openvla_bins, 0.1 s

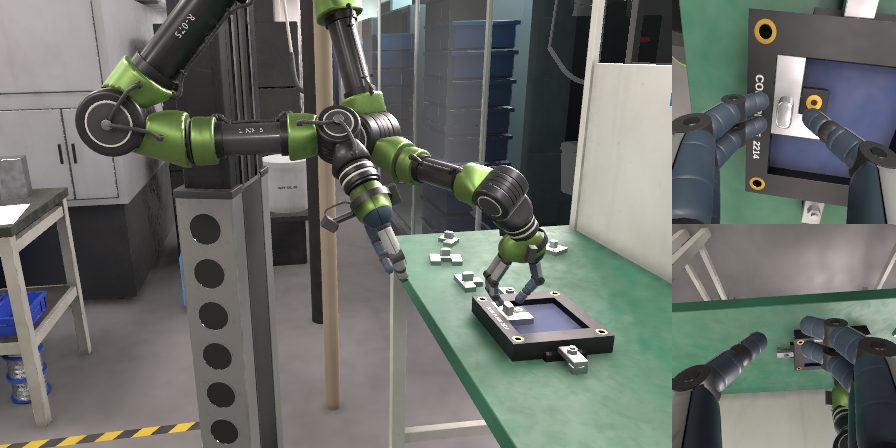R 100 69 914, 39 86 33, -16 -29 94, 28, tips 0 -23 146, 12 22 146, -12 22 146. L 347 145 1126, -10 89 44, 99 3 15, 29, tips 0 25 145, 12 -21 147, -12 -22 147. Base. Camera 549, -2 -96 -29

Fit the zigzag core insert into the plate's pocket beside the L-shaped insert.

128 128 128 128 128 128 58 128 128 128 128 128 128 128 128 128 127 121 140 126 123 126 57 128 128 128 128 128 128 128 128 128 128 128 128
